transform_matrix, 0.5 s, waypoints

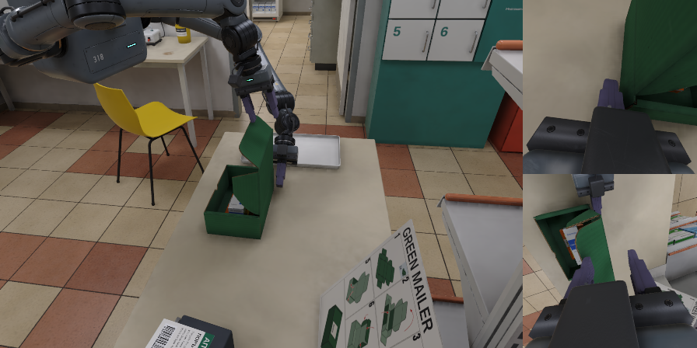R 574 1 301, 25 6 -97, 93 26 26, 54. L 596 53 44, 22 -79 -57, -96 -27 0, 0. Base. Camera 963 -779 722, -38 72 -58, 90 44 -3
right matrix: -0.265 0.932 0.247 0.574 0.964 0.257 0.065 0.001 -0.003 0.256 -0.967 0.301; gripper: 0.054
left matrix: 0.154 -0.964 0.216 0.596 -0.551 -0.265 -0.791 0.053 0.820 0.003 -0.572 0.044; gripper: 0.000
base: 0.000 0.000 0.000

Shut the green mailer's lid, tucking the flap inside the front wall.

right matrix: -0.265 0.932 0.247 0.572 0.964 0.256 0.069 0.010 0.001 0.257 -0.966 0.301
left matrix: 0.154 -0.964 0.217 0.596 -0.551 -0.266 -0.791 0.053 0.820 0.002 -0.572 0.043
